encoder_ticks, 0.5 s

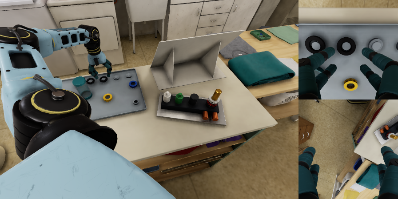R joints 138 7 -139 36 -33 110 108, 541 -178 488, 0 0 -100, 0 100 0, 112, tips 19 -66 131, 19 66 131, -19 66 131, -19 -66 131. L joints 59 93 -82 69 -79 70 -57, 331 662 66, 0 -1 -100, 87 -50 1, 46, tips 18 31 131, 19 -31 131, -19 -31 131, -19 31 131. Torso joints 785. Base. Head 46 52. Camera 106 58 598, 42 44 -79, 72 -69 0
3619,2127,472,2455,1675,3298,3274,112,19,-66,131,19,66,131,-19,66,131,-19,-66,131,2721,3106,1116,2828,1148,2841,1405,46,18,31,131,19,-31,131,-19,-31,131,-19,31,131,785,0,0,2048,2573,2639

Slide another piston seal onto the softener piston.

3619,2127,472,2454,1675,3299,3273,112,19,-66,131,19,66,131,-19,66,131,-19,-66,131,2717,3083,1118,2778,1149,2839,1379,47,18,32,131,19,-31,131,-19,-31,131,-19,31,131,785,0,0,2048,2572,2639
